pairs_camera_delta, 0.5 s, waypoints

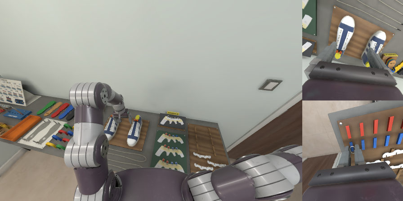R 544 537 670, 0 72 69, -98 -14 14, 17. L -204 157 752, 0 72 69, -100 -1 2, 94. Base. Camera 884, 0 -72 -69

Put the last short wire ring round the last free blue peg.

R: position x=-53 y=-56 z=+24 rotation rx=-0.2 ry=-1.5 rz=-1.7 grip=-2 | L: position x=+0 y=+0 z=+0 rotation rx=+0.0 ry=+0.1 rz=-0.1 | base forward=+0 left=+0 turn_left=+0.0
